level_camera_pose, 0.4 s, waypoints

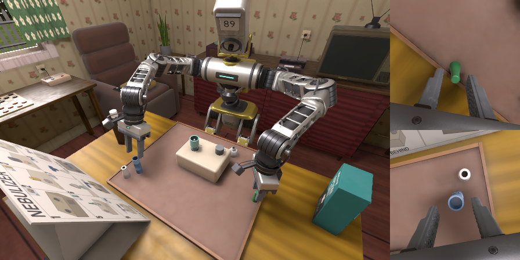R -235 466 476, -14 97 -22, -84 0 54, 48. L 186 524 341, 0 100 0, 5 0 100, 34. Base. Camera 584, -2 62 79, 100 3 0
R441617369486597478416500554048 L547631335500600500505500600034 B500500500

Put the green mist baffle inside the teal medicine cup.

L547631335500600500505500600000
